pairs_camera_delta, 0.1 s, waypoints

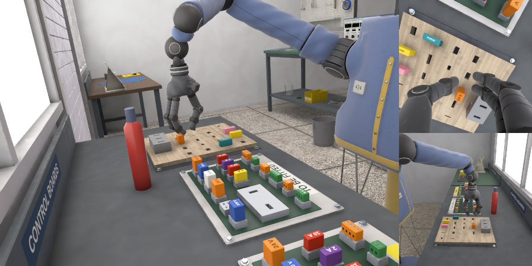R -46 -23 1068, 10 95 29, -78 26 -57, 28, tips 0 -26 177, 15 25 178, -15 25 178. Base. Camera 1330, -11 -95 -30

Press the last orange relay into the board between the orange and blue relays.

position x=-26 y=-8 z=+52 rotation rx=+2.4 ry=+15.8 rz=+4.8 thumb thumb_x=+0 thumb_y=+0 thumb_z=+0 index index_x=+0 index_y=+0 index_z=+0 middle middle_x=+0 middle_y=+0 middle_z=+0 | base forward=+0 left=+1 turn_left=+0.0
